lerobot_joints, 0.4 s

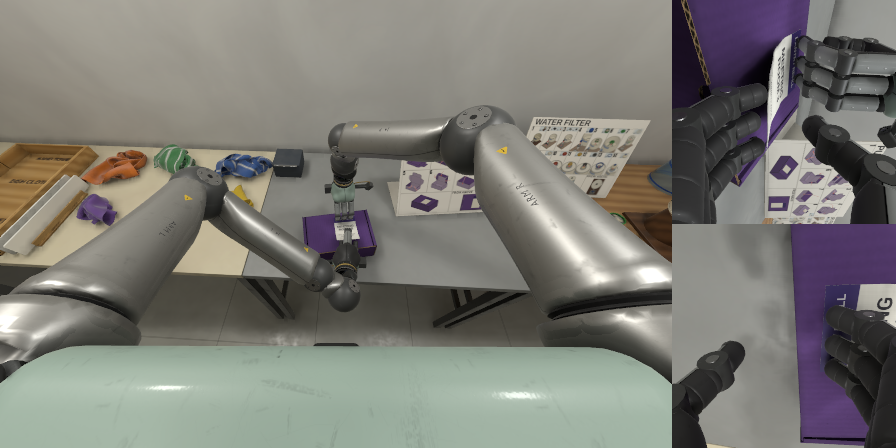R joints 90 1 -121 61 -60 10 -34, 629 -18 917, 9 1 -100, -98 -15 -9, 60, tips 0 -39 145, 23 38 147, 0 38 147, -23 39 147. L joints 74 7 -132 111 3 -94 -50, 486 -39 937, 89 -9 -45, 45 2 89, 30, tips 0 23 145, 23 -21 147, 0 -25 147, -23 -21 146. Torso joints 841. Base. Head 0 56. Camera 126 0 1556, 56 0 -83, 0 -100 0
{"right_j1.pos": 90.3, "right_j2.pos": 0.6, "right_j3.pos": -120.5, "right_j4.pos": 60.9, "right_j5.pos": -59.7, "right_j6.pos": 10.0, "right_j7.pos": -34.2, "right_grip.pos": 47, "right_thumb_x.pos": 0.0, "right_thumb_y.pos": -38.9, "right_thumb_z.pos": 144.9, "right_index_x.pos": 23.0, "right_index_y.pos": 38.4, "right_index_z.pos": 146.9, "right_middle_x.pos": 0.0, "right_middle_y.pos": 38.4, "right_middle_z.pos": 146.9, "right_ring_x.pos": -23.0, "right_ring_y.pos": 38.9, "right_ring_z.pos": 146.8, "left_j1.pos": 74.5, "left_j2.pos": 6.9, "left_j3.pos": -131.7, "left_j4.pos": 110.8, "left_j5.pos": 3.1, "left_j6.pos": -94.4, "left_j7.pos": -50.2, "left_grip.pos": 24, "left_thumb_x.pos": 0.0, "left_thumb_y.pos": 23.0, "left_thumb_z.pos": 145.2, "left_index_x.pos": 23.0, "left_index_y.pos": -20.9, "left_index_z.pos": 146.7, "left_middle_x.pos": 0.0, "left_middle_y.pos": -25.1, "left_middle_z.pos": 147.4, "left_ring_x.pos": -23.0, "left_ring_y.pos": -21.3, "left_ring_z.pos": 146.3, "t1.pos": 841.1, "forward.pos": 0.0, "left.pos": 0.0, "turn_left.pos": 0.0, "pan.pos": 0.2, "tilt.pos": 55.9}

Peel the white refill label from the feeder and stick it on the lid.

{"right_j1.pos": 90.3, "right_j2.pos": 0.7, "right_j3.pos": -120.5, "right_j4.pos": 61.0, "right_j5.pos": -59.7, "right_j6.pos": 9.9, "right_j7.pos": -34.2, "right_grip.pos": 47, "right_thumb_x.pos": 0.0, "right_thumb_y.pos": -39.4, "right_thumb_z.pos": 145.0, "right_index_x.pos": 23.0, "right_index_y.pos": 37.3, "right_index_z.pos": 147.1, "right_middle_x.pos": 0.0, "right_middle_y.pos": 37.5, "right_middle_z.pos": 146.2, "right_ring_x.pos": -23.0, "right_ring_y.pos": 38.4, "right_ring_z.pos": 147.0, "left_j1.pos": 74.7, "left_j2.pos": 7.5, "left_j3.pos": -131.3, "left_j4.pos": 110.3, "left_j5.pos": 3.0, "left_j6.pos": -93.5, "left_j7.pos": -50.5, "left_grip.pos": 22, "left_thumb_x.pos": 0.0, "left_thumb_y.pos": 22.6, "left_thumb_z.pos": 145.4, "left_index_x.pos": 23.0, "left_index_y.pos": -21.2, "left_index_z.pos": 146.6, "left_middle_x.pos": 0.0, "left_middle_y.pos": -21.6, "left_middle_z.pos": 146.8, "left_ring_x.pos": -23.0, "left_ring_y.pos": -21.8, "left_ring_z.pos": 146.7, "t1.pos": 841.1, "forward.pos": 0.0, "left.pos": 0.0, "turn_left.pos": 0.0, "pan.pos": 0.1, "tilt.pos": 55.9}
